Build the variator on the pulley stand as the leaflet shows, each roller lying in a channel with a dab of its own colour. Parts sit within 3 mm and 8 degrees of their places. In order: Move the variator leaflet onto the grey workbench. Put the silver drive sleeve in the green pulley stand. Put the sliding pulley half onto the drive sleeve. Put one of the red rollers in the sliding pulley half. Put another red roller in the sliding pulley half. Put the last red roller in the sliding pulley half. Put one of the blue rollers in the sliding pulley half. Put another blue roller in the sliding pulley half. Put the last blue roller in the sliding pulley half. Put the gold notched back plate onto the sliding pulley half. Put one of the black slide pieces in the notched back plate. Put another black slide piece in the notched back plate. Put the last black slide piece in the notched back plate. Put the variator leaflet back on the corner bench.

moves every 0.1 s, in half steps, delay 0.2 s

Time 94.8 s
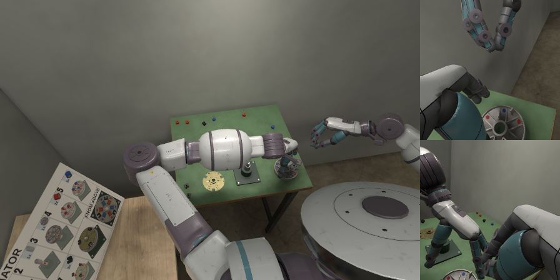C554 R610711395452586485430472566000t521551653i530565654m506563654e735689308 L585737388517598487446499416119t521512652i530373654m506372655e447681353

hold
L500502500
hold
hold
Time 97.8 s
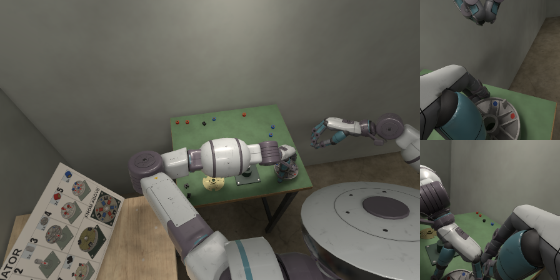C554 R610711395452586485430472566000t521551653i530565654m506563654e735689308 L587751389521597486445500417112t521509653i530374655m506380654e448691351

Lm500508500
Lt500479502m500509500
Li499512502m500510500
hold
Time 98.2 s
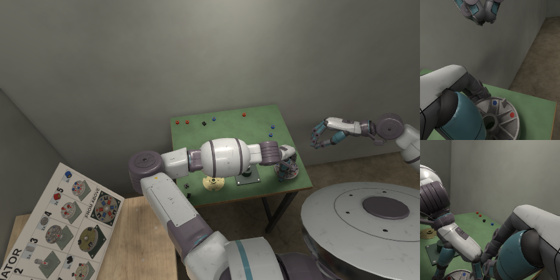C554 R610711395452586485430472566000t521551653i530565654m506563654e735689308 L587751389521597486445500417103t522502655i530378656m506380654e448691351

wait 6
L498488500500498500500
L496476501500496500500
L491460502500492500500
L485448501498486502500
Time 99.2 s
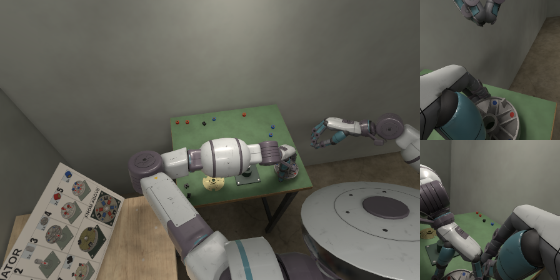C554 R610711395452586485430472566000t521551653i530565654m506563654e735689308 L587750389521597486445500416102t522502655i530379656m506380654e448691351

L475438500498480502500e484466498
L465432502498476502500t499481502e479460493
L448428502498470502500e471458485
L436424502498464502500e464458477
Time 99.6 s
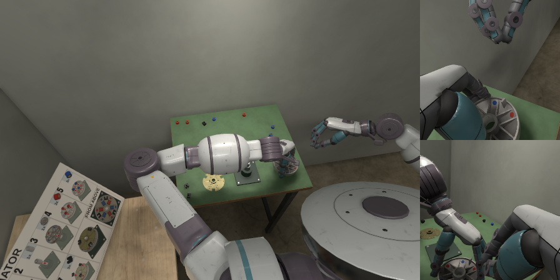C554 R610711395452586485430472566000t521551653i530565654m506563654e735689308 L583740390522597488455499411102t522502655i530379656m506380654e446686351

L426430500496462501500e461458473
L420434498498460502500e458458468
L415446495498460502500e454466461
L412454492500460502500e451474454
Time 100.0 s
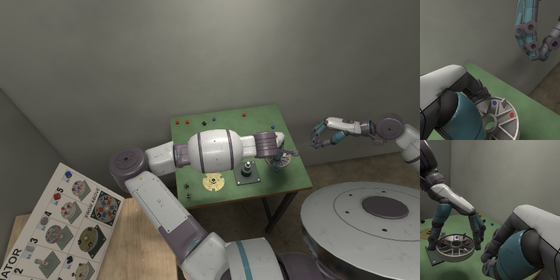C554 R610711395452586485430472566000t521551653i530565654m506563654e735689308 L570725390525596491478497402102t521502655i530379656m506380654e438678346

L410474488502460502500e453482452
L415488485503464503500e458488451
L430510484503472503500e467500457
L448522486503480503500e475508466
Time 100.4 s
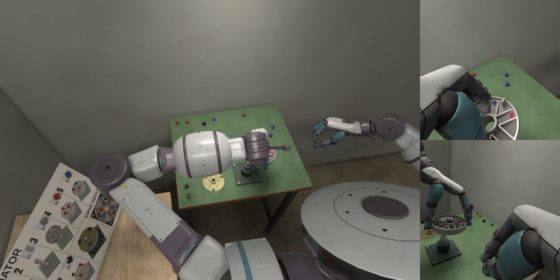C554 R610711395452586485430472566000t521551653i530565654m506563654e735689308 L553718388526597500506498400102t521502655i530379656m506380654e429673337

L465532490502488502500
L479526493
L490516498500498502500
hold
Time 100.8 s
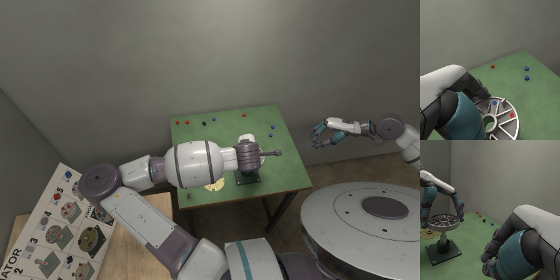C554 R610711395452586485430472566000t521551653i530565654m506563654e735689308 L543722386525597505519500402102t521502655i530379656m506380654e422675329

hold
hold
L500508500501500504500
L500516500501500506500
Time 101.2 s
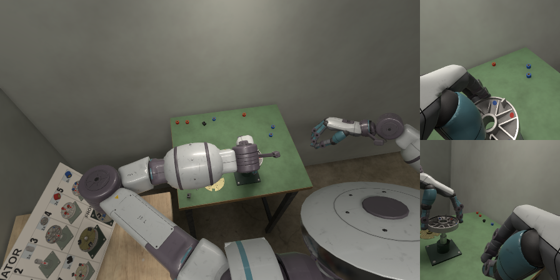C554 R610711395452586485430472566000t521551653i530565654m506563654e735689308 L542724386524597505519500402102t521502655i530379656m506380654e422676328

L500518500
L500516500
L500514500
L500514498
